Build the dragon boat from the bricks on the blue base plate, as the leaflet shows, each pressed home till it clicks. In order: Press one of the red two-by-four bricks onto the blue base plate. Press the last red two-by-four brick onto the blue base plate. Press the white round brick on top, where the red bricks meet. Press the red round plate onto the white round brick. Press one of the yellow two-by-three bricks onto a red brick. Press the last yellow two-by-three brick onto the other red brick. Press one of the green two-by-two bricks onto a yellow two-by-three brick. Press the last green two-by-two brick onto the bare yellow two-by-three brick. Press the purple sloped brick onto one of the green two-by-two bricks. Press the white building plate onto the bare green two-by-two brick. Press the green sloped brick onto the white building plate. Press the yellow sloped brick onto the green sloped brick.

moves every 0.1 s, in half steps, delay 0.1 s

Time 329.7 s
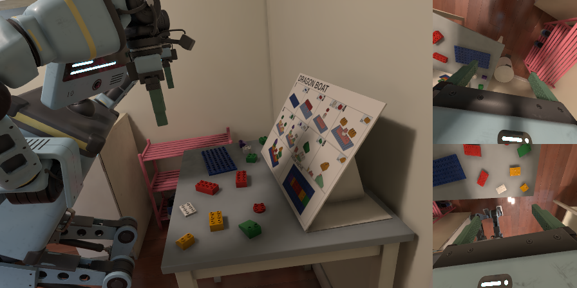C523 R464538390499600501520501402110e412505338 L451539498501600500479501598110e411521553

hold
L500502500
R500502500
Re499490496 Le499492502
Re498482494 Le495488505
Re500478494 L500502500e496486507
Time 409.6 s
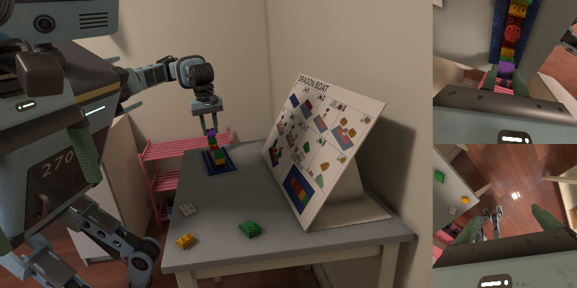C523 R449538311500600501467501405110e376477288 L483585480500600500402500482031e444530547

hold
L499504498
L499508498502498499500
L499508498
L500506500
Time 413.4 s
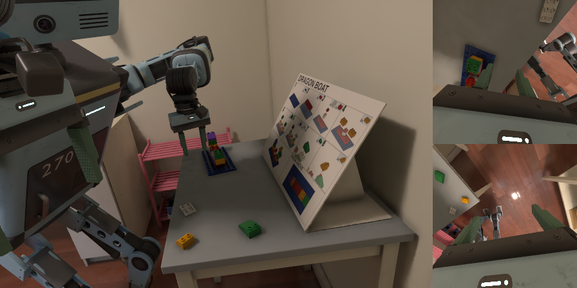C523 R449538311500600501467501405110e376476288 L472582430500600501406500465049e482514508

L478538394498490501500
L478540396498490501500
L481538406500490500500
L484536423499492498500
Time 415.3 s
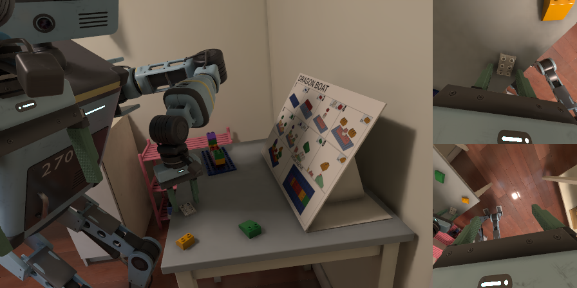C523 R449538311500600501467501405110e376476288 L465604397500600500411500455049e492525465

L500504500
L500502500
L500502500500498500468
hold
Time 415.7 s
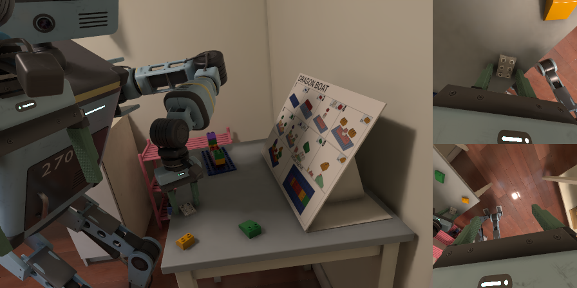C523 R449538311500600501467501405110e376476288 L465605397500600500411500455049e492526465

hold
hold
hold
hold
L501490504
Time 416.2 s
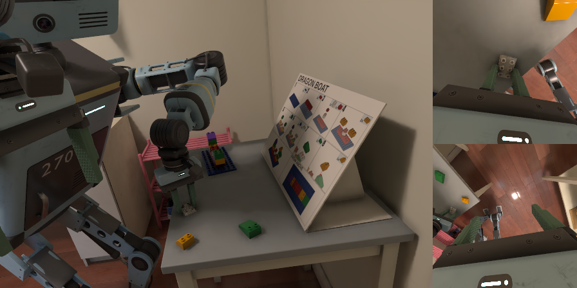C523 R449538311500600501467501405110e376476288 L465605397500600500411500454031e492527465

L505480509500502500500
L513468525500504500500
L521458546500508500500
L533454572500512500500e494464587
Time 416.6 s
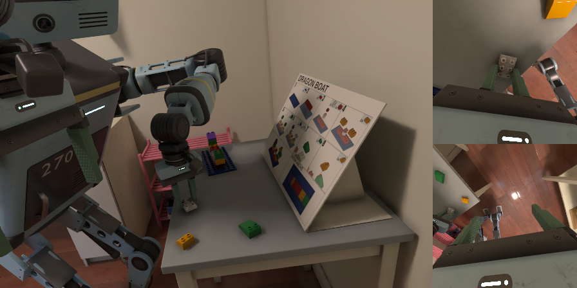C523 R449538311500600501467501405110e376476288 L466601399500600500410500456031e492524468

L542452590500514500500e485466608
Re498500501 L547456599502516501500e476476619
L548460603502518501500e466486622
L549468605502518499500e457490618
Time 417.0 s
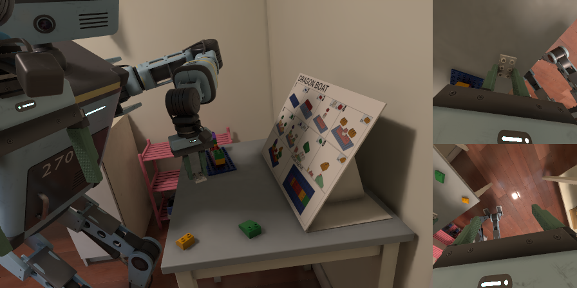C523 R449538311500600501467501405110e376476288 L475591418500600500406500465031e489517491

L550472602500516500500e450498608
L543480592500514500500e450504593
L537488577502512499500
L525496551502508499500
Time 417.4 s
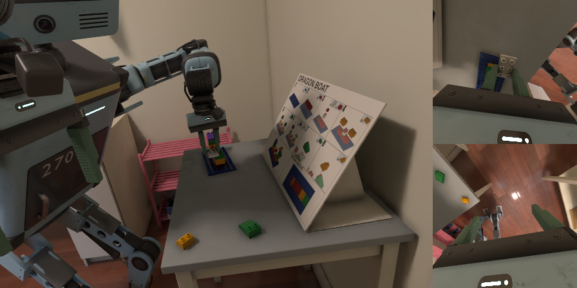C523 R449538311500600501467501405110e376476288 L485585440500600500403500477031e478517515

L515500529502504499500
L505504511500502500500
L501508502
L500508500500500500500
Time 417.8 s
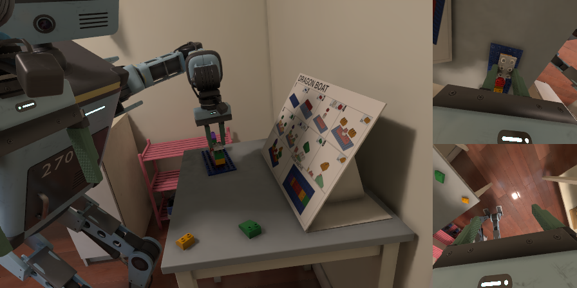C523 R449538311500600501467501405110e376476288 L489584448500600500402500481031e474519522

L500508500
L500506500
L500506500
hold
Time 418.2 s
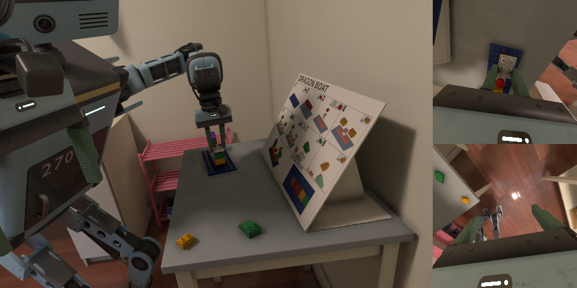C523 R449538311500600501467501405110e376476288 L489586448500600500402500482031e474519522

hold
hold
L500504500
L499506498
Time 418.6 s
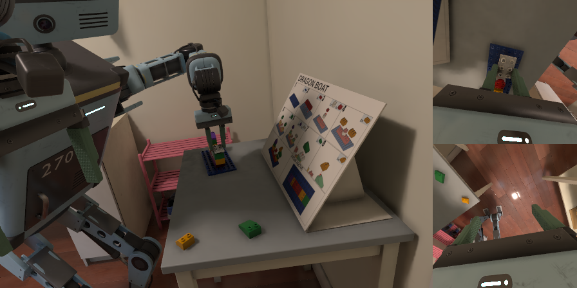C523 R449538311500600501467501405110e376476288 L489586448500600500402500481031e474520522

L499508498501500502500
L500506500
L500504500
L500504500
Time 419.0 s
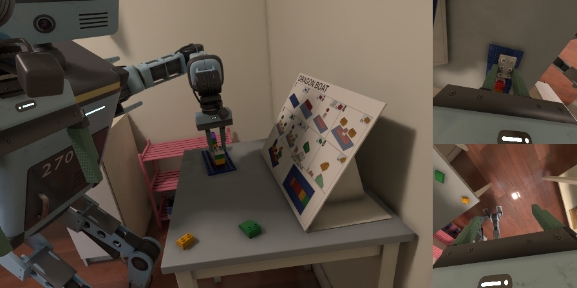C523 R449538311500600501467501405110e376476288 L489588447499600501402499482031e475520521

L500504500
L500506500
L499514502
L497522505
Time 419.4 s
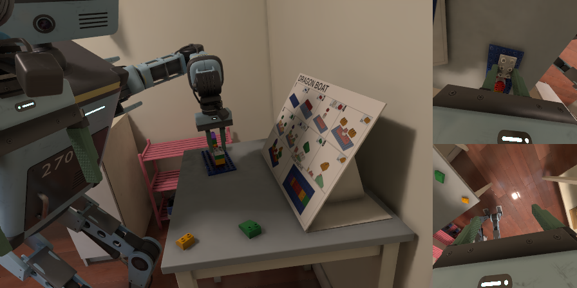C523 R449538311500600501467501405110e376476288 L489589447499600501402499482031e475520521

L497522505
L497520505
L499514502
L501506502
L501504502
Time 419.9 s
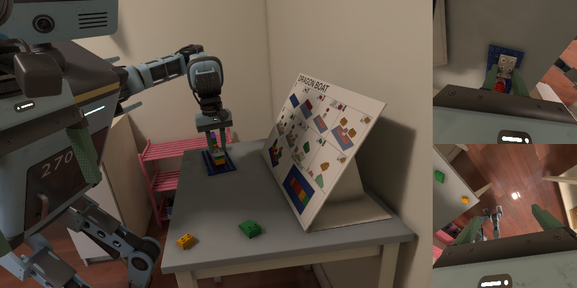C523 R449538311500600501467501405110e376476288 L489589447500600500402500482031e474521522

hold
hold
L498504501500500500518
hold
hold
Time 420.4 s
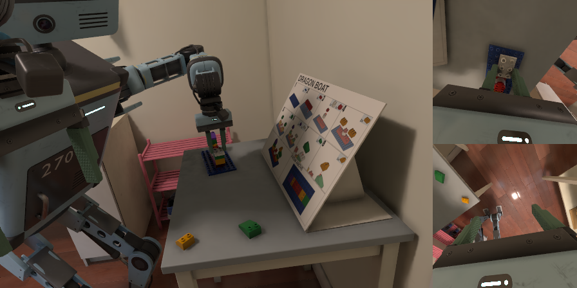C523 R449538311500600501467501405110e376476288 L489589448500600500402500482039e474521522

hold
L501494498
L503486495500504500500
L504480486499514498500
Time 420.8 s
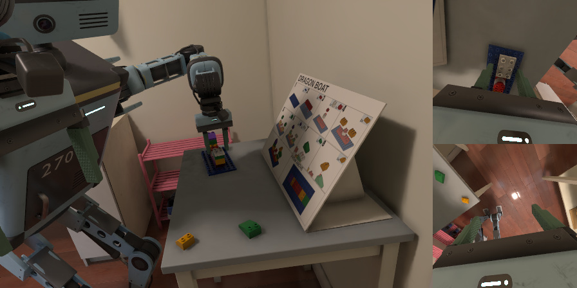C523 R449538311500600501467501405110e376476288 L489589447500600500402500482049e475521522

L507478473500528500500e514480477
L510482455500546500500e527480455
L513490438500564500500e535488442
L515496427500576500500e538490431
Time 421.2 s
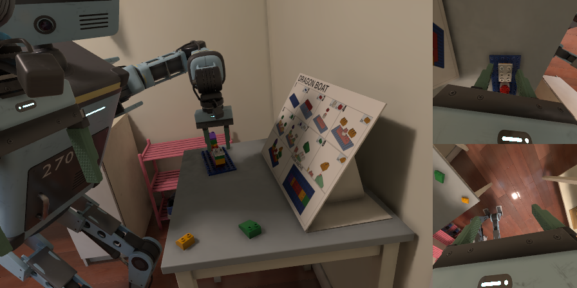C523 R449538311500600501467501405110e376477288 L491585440500600500400500509049e478518516

L515500421500580500500e537496427
L515502421498580501500e532498424
L517502420498582501500
L517502420498582501500
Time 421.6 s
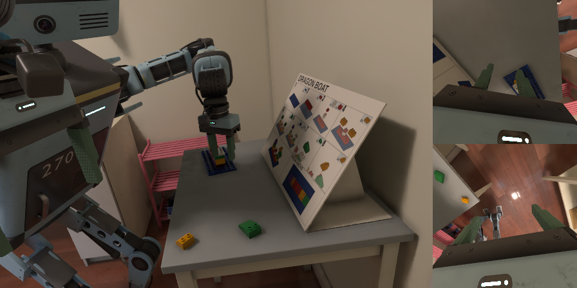C523 R449538311500600501467501405110e376476288 L494585423500600500424500565049e486517500

L515504421500582500500
L515508423500582500500
L515512423498582501500e512512426
L515514423498582501500e508510425
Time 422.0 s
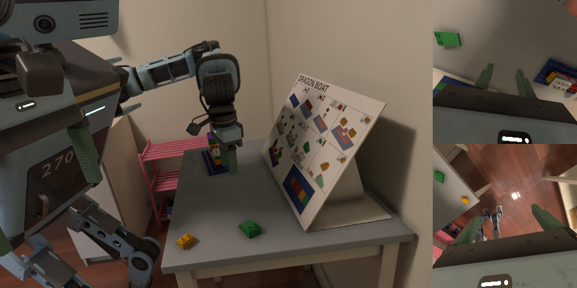C523 R449538311500600501467501405110e376476288 L498586405499600501476499597049e491519483

L515514423499582498500e504512420
L515516423498582499500
L515518423498582501500
L516518425500582500500
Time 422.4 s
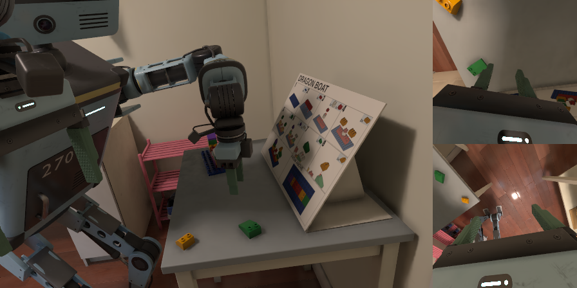C523 R449538311500600501467501405110e376476288 L501589388500600500537500593049e492522465

L516518425499580498500
L514520432498572499500
L511522443498560501500
L509520460500542500500
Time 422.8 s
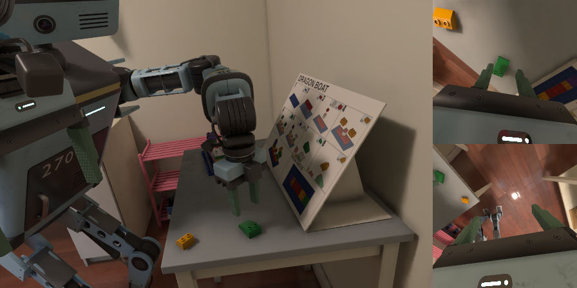C523 R449538311500600501467501405110e376476288 L504594372500600500581500558049e489528449

L504516478499524498500
L502510491499510498500
L501504498
hold
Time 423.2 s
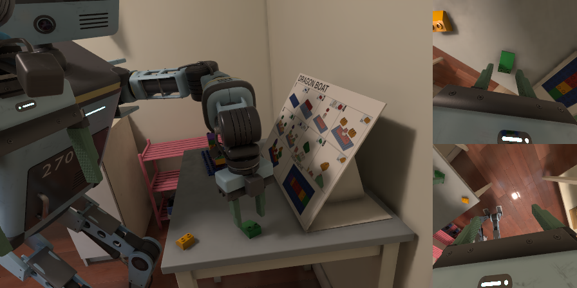C523 R449538311500600501467501405110e376476288 L505597368500600500590500544049e487531442

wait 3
L501506502
L501514502
L501526502
L502532499
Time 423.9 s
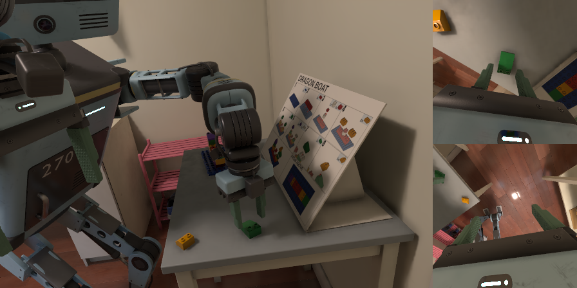C523 R449538311500600501467501405110e376476288 L505598368500600500590500545049e487531442

L500528500
L500518500
L500510500
L500506500
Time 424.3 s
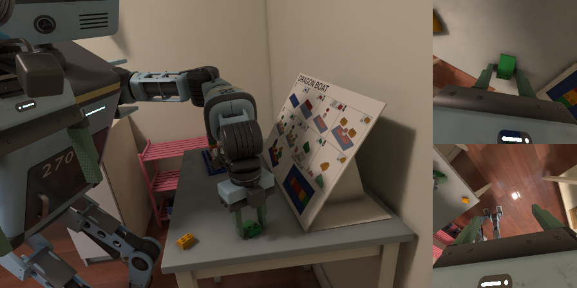C523 R449538311500600501467501405110e376476288 L505604368500600500590500544049e487535441

hold
hold
L500498500498502501468
hold
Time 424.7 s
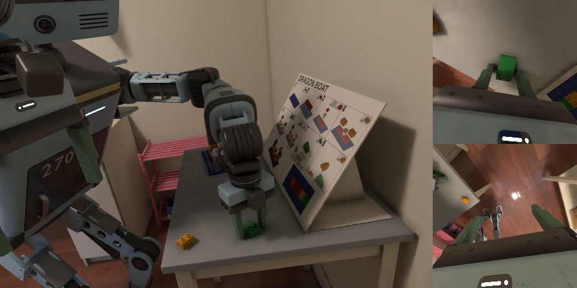C523 R449538311500600501467501405110e376476288 L505605368500600500590500544049e487535441

L500500500500500500500
hold
hold
hold
